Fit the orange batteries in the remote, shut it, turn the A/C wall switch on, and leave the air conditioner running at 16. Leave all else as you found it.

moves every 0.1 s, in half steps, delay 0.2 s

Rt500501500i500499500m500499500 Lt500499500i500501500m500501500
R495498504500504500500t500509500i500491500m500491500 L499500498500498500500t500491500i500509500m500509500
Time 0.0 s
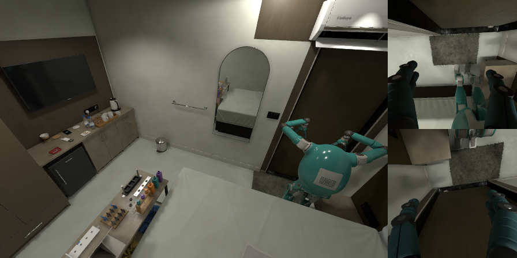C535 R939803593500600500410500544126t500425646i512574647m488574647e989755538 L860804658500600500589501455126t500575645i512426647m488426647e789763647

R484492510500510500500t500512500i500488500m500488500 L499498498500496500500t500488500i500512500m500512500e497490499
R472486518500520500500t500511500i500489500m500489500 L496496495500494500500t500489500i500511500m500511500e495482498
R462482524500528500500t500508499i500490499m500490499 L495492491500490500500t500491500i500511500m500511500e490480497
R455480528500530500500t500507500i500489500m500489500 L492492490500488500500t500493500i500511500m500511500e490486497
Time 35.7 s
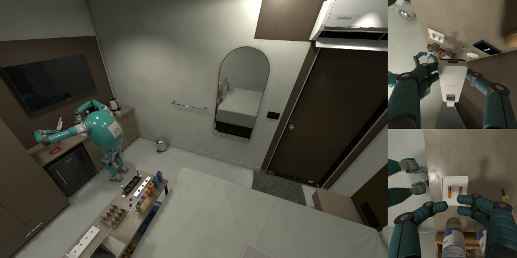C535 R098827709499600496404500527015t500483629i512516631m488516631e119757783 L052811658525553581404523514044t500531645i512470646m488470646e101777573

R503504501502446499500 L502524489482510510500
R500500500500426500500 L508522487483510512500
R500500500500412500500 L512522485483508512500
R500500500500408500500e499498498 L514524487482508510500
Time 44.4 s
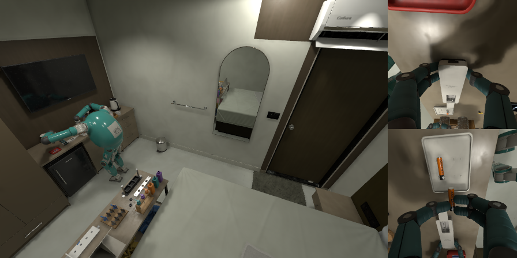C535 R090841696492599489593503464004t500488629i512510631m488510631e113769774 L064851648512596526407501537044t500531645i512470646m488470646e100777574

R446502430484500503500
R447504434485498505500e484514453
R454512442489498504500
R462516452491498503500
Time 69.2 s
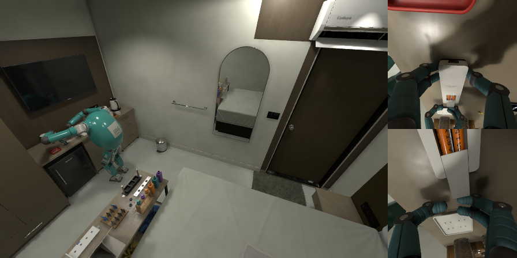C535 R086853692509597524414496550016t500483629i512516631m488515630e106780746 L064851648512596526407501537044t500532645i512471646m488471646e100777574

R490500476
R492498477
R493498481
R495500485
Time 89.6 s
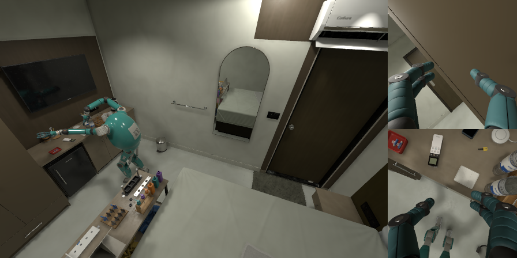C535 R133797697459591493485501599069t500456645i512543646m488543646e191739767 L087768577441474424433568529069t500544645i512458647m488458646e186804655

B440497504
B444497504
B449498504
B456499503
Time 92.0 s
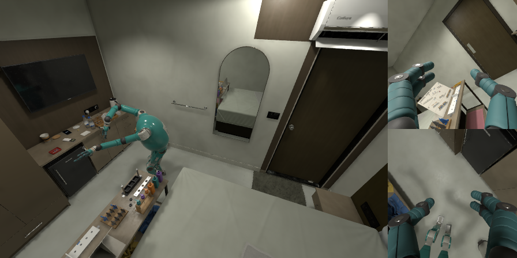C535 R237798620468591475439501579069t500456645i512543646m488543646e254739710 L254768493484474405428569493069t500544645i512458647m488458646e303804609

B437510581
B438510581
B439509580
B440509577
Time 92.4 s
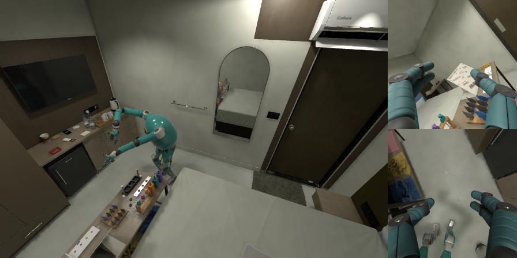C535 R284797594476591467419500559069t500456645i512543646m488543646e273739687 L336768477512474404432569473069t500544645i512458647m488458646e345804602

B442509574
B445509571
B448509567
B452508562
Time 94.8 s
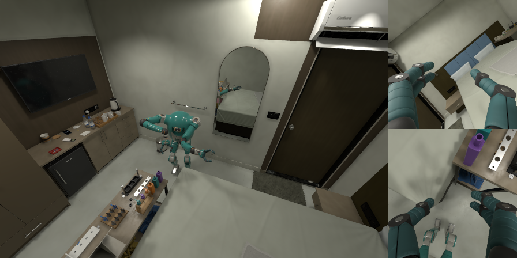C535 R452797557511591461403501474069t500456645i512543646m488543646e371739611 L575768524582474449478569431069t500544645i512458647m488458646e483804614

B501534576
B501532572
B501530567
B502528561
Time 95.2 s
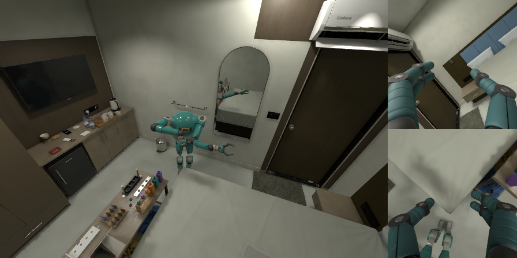C535 R493797557519591464411500455069t500456645i512543646m488543646e408739591 L621768550591474466493569428069t500544645i512458647m488458646e516804620

B502524554
B501520546
B501516536
B501512525
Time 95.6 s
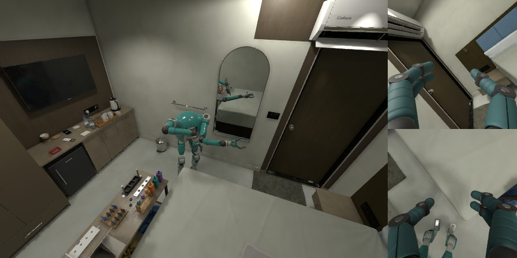C535 R527798563524591467419500441069t500456645i512543646m488543646e438739582 L654768578595474482505569427069t500544645i512458647m488458646e539804629

B500507515
B501502507
B506501508
B514503518
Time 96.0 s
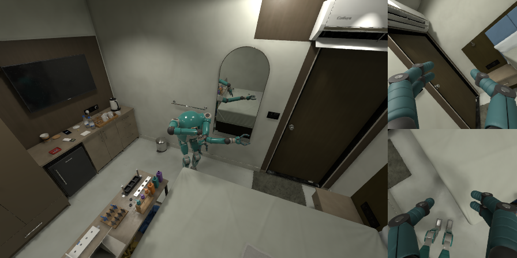C535 R538797567526591468423500436069t500456645i512543646m488543646e447739581 L664768588596474488509568428069t500544645i512458647m488458646e546804633

B524506531
B533509542
B539512551
B545513560
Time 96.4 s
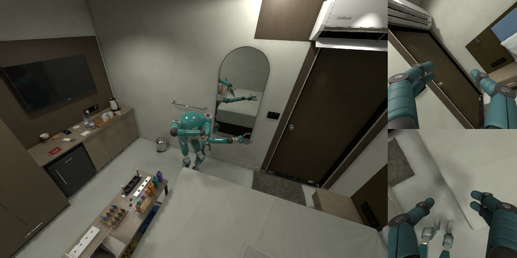C535 R554797563529591471429501430069t500456645i512543646m488543646e463739569 L678768596597474496515568429069t500544645i512458647m488458646e557804630

B550515567
B553516571
B555517574
B557517576
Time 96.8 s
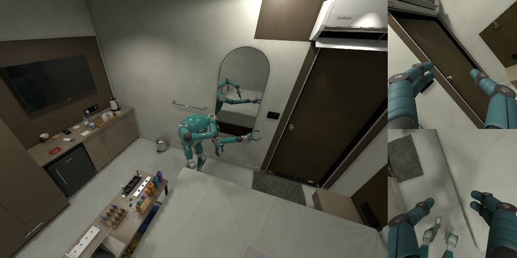C535 R595797561534591477444501417069t500456645i512543646m488543646e504739549 L710768618595474515529569433069t500544645i512458647m488458646e584804627

B556517575
B554517572
B551516568
B546514562
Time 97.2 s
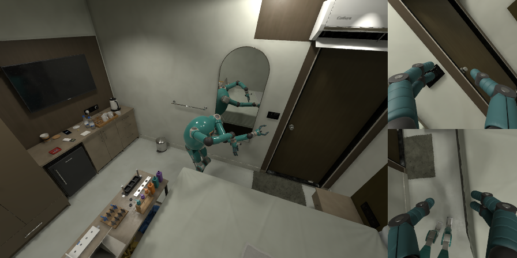C535 R647798571539591487467501406069t500456645i512543646m488543646e556739537 L743768655588474539545569443069t500544645i512458647m488458646e616804631

B540512554
B533509545
B526507535
B518504523
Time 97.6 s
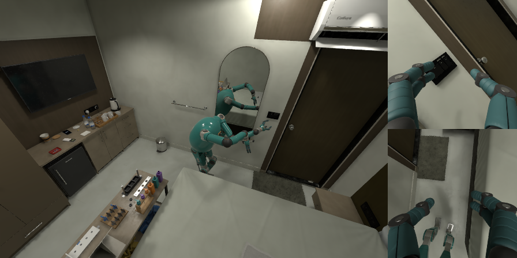C535 R674798582540591493481500402069t500456645i512543646m488543646e595739536 L757768679582474552553569450069t500544645i512458647m488458646e638804639

B509502511
hold
hold
hold
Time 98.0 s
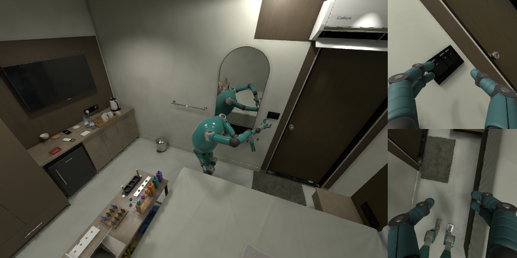C535 R682798586541591495486500401069t500456645i512543646m488543646e605739536 L761768687579474555555569453069t500544645i512458647m488458646e643804641

hold
hold
hold
hold
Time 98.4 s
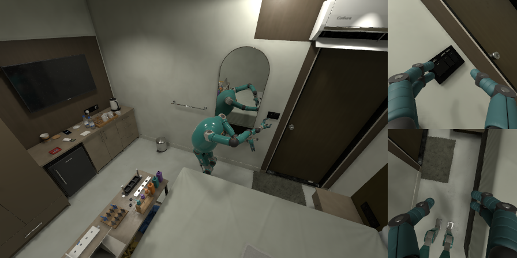C535 R682797586541591495485501401069t500456645i512543646m488543646e605739536 L761768687579474555555569453069t500544645i512458647m488458646e643804641

L514502510
L533506522500498500500
L553512537
L567514547500498500500
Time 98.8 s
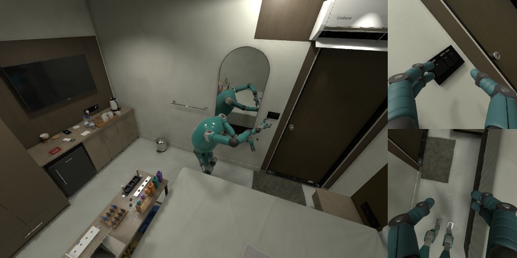C535 R682797586541591495485501401069t500456645i512543646m488543646e605739536 L764768689579474556556568453069t500544645i512458647m488458646e647804644

L565512552500498500500
L554508551500498500500
L537504544
L522502539
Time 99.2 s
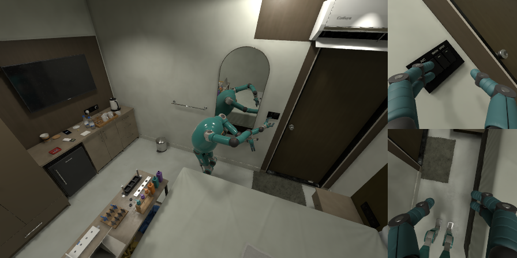C535 R682797586541591495486501401069t500456645i512543646m488543646e605739536 L777771700578474557557568454069t500544645i512458647m488458646e659803657

L512502530
L507502521
L505500515
L504500511
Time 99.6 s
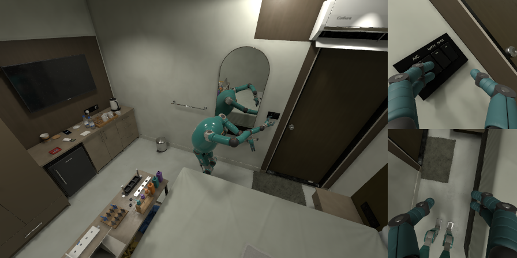C535 R682797586541591495485501401069t500456645i512543646m488543646e605739536 L781771707578474557557568454069t500544645i512458647m488458646e663802661

L504500511
L505500515
L505500515m500499501
L506500517
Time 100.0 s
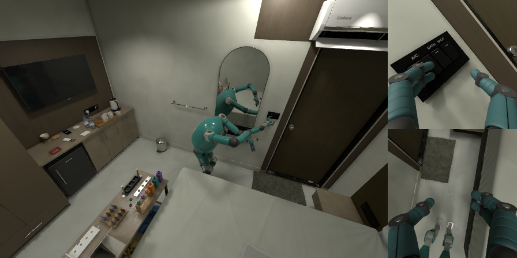C535 R681797586541591495485501401069t500456645i512543646m488543646e605739536 L781771708578473557557568454069t500544645i512458647m488458645e664802662

Lm500498502
Lm500497502
hold
Lm500496502
L506502517m500495502
L507502521
L509502525m500494502
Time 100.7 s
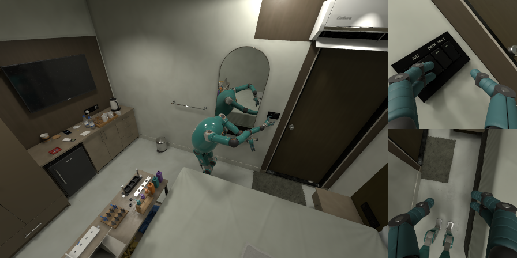C535 R681797586541591495485501401069t500456645i512543646m488543646e605739536 L781771708577473557557568455068t500544645i512458647m488459646e664803663

hold
hold
L503500509m500494502
L499500496m500493501
L490500476m500493501
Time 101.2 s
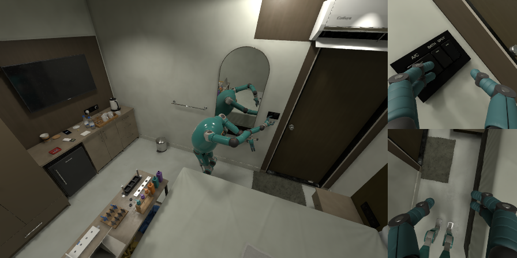C535 R682797586541591495486501401069t500456645i512543646m488543646e605739536 L781771709577473558557568455068t500544645i512458647m488459647e664803663

L476496455m500494500
L460494440m500501499
L445490439m500504499
L435490440
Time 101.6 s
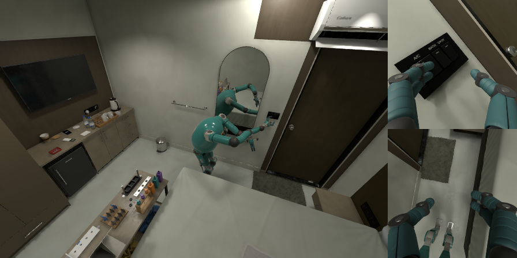C535 R682797586541591495486501401069t500456645i512543646m488543646e605739536 L778771702578474557557568454072t500544645i512458647m488452648e659803656

L432488445
L445490458
L465494472
L483498487
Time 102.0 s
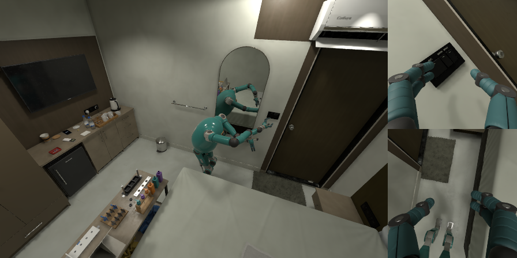C535 R682797586541591495485501401069t500456645i512543646m488543646e605739536 L764769690578474557556568454070t500544645i512458647m488456647e646803643

hold
hold
hold
B498500500
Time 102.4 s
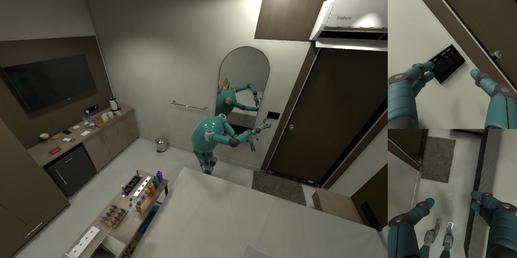C535 R682797586541591495486501401069t500456645i512543646m488543646e605739536 L760768687578474557557568454070t500544645i512458647m488456647e644804642

B494500500
B489499500
B483499501
B477499501
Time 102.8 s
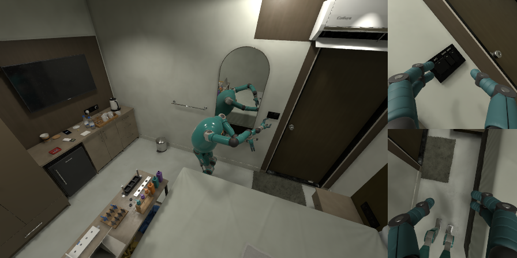C535 R680798587541591495486501401069t500456645i512543646m488543646e603739537 L759768688578474557557568454070t500544645i512458647m488456647e641804643

B471499501
B466498501
B461498501
B457498501
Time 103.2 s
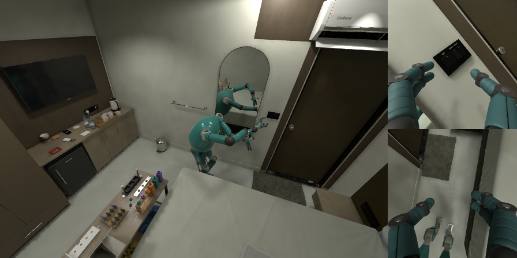C535 R668798592541591495486501401069t500456645i512543646m488543646e592739542 L747768693578474558557568454070t500544645i512458647m488456647e630804647

B452497502
B448497502
B444497502
B440497502
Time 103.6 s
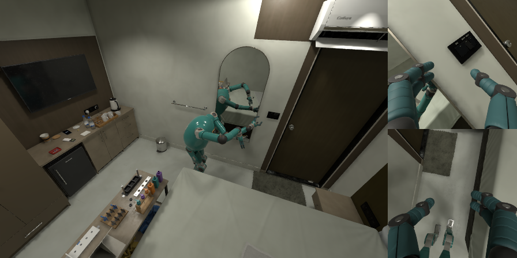C535 R649798600541591495486501401069t500456645i512543646m488543646e573739549 L727768701577474558557568455070t500544645i512458647m488456647e610804655

B437497502
B434497502
B432497502
B431496502
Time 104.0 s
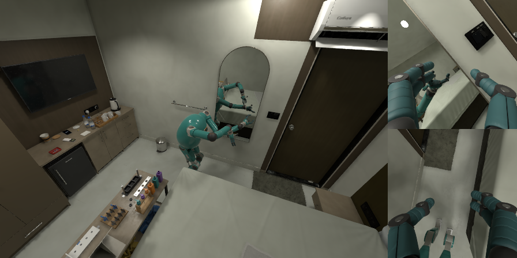C535 R623797611541591495487501401069t500456645i512543646m488543646e547739560 L701768713577474558557568455070t500544645i512458647m488456647e584804666

B430496502
B429496502
B428496503
B428496503
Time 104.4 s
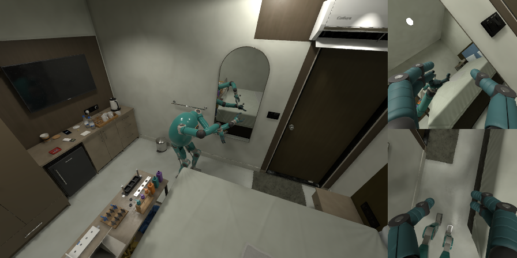C535 R594797622541591495488501401069t500456645i512543646m488543646e519739571 L671768725577474559558568455070t500544645i512458647m488456647e555804677

B428497502
B430497502
B432496502
B434496502
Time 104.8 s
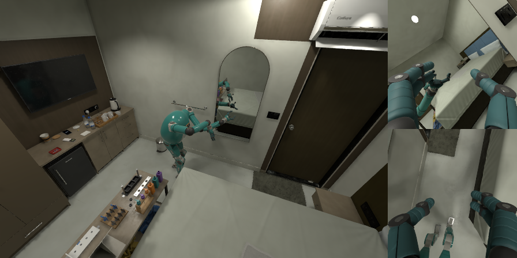C535 R564797634541591496488501401069t500456645i512543646m488543646e489739582 L640768737576474559558568456070t500544645i512458647m488456647e525804689

B436497502
B439497502
B442497502
B446497502
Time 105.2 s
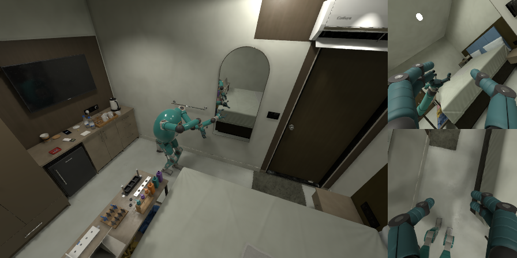C535 R538797645541591496489501401069t500456645i512543646m488543646e463739592 L613768748576474560558568456070t500544645i512458647m488456647e498804699

B450497502
B454498502
B459498501
B465498501
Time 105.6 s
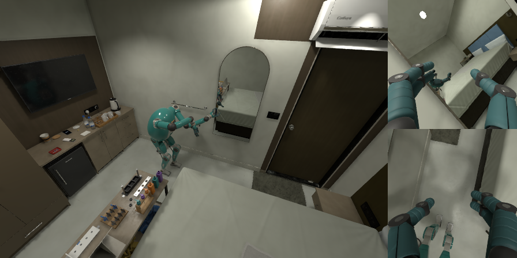C535 R517797653541591496490501401069t500456645i512543646m488543646e442739600 L591768757575474560559568456070t500544645i512458647m488456647e477804707

B470498501
B475499501
B480499501
B486499500
